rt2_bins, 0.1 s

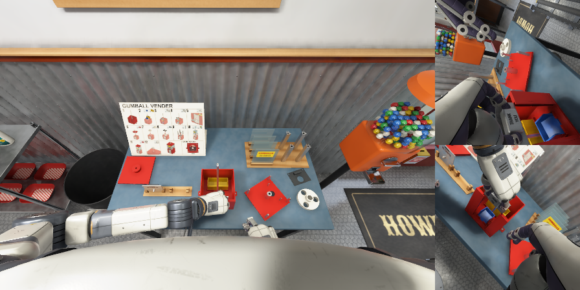R 176 -117 212, 0 1 -100, 97 26 0, 96, tips 15 -11 123, 23 105 125, 6 105 125, -10 40 66, -21 39 59. L 324 0 164, 50 -2 -86, 1 100 -1, 23, tips 15 -20 124, 15 -72 125, 6 -45 63, -10 -42 56, -22 -42 51. Base. Head 0 56. Camera 121 0 866, 56 0 -83, 0 -100 0

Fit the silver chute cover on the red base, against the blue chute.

0 128 128 128 128 128 128 0 128 128 128 128 128 128 128 128 128 128 128 128 128 128 128 128 128 127 128 128 128 234 128 128 128 128 128 128 128 128 128 128 128 128 128 128 128 128 128 128 128 128
